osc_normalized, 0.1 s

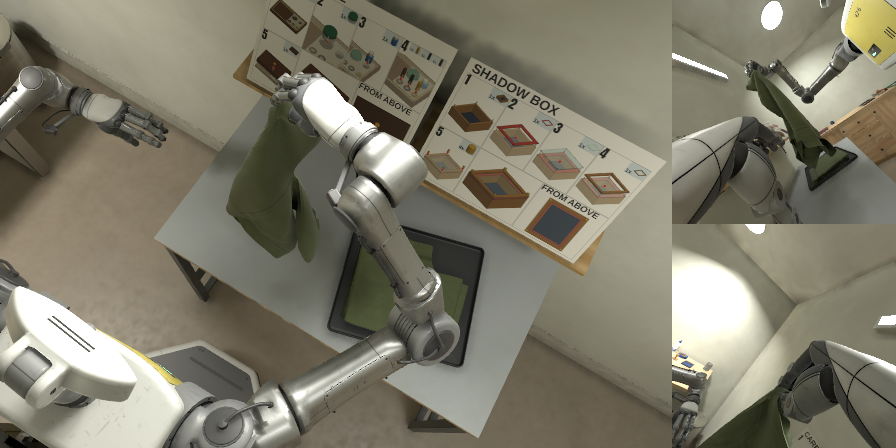R 580 -40 1503, 19 68 -71, 19 68 71, 0, tips 18 47 133, 23 60 136, 6 58 135, -11 51 131. L 534 314 1082, 11 -70 -71, -12 70 -71, 104, tips 9 10 133, 25 -112 135, 7 -113 135, -11 -113 131. Base. Camera 158 -307 2322, 33 10 -94, 50 -86 8

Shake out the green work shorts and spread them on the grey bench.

[0.000, 0.000, 0.000, 0.000, 0.000, 0.000, 1.00, 0.000, 0.000, 0.000, 0.000, 0.000, 0.000, 0.000, 0.000, 0.000, 0.000, 0.000, 0.000, 0.000, 0.000, 0.000, 0.000, 0.000, 0.000, -1.00, 0.000, 0.000, 0.000, 0.000, 0.000, 0.000, 0.000, 0.000, 0.000, 0.000, 0.000, 0.000, 0.000, 0.000, 0.000]
